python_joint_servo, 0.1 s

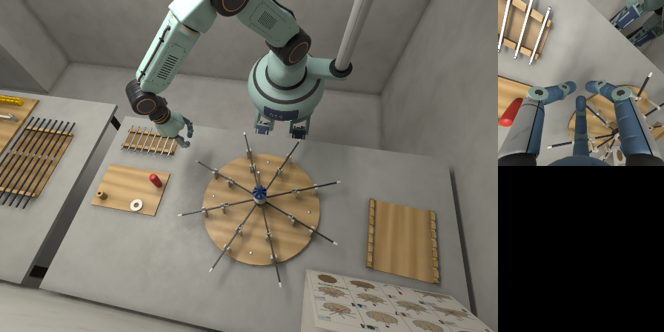R joints 45 26 99 11 61 -142, 307 -305 124, -14 19 -97, 0 98 19, 18, tips 0 -17 146, 15 8 146, -15 8 146. Torso joints 203. Base. Camera 793 63 929, -46 -14 -88, -20 98 -5
arm.servo_j([0.778, 0.461, 1.730, 0.186, 1.068, -2.481])
arm.gripper.move(0.018)
arm.move_thumb(0.000, -0.017, 0.146)
arm.move_index(0.015, 0.008, 0.146)
arm.move_middle(-0.015, 0.008, 0.146)
torso.move(0.203)
base.move(0.000, 0.000, 0.000)

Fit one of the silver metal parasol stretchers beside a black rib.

arm.servo_j([0.874, 0.477, 1.794, 0.202, 0.854, -2.583])
arm.move_middle(-0.015, 0.009, 0.146)
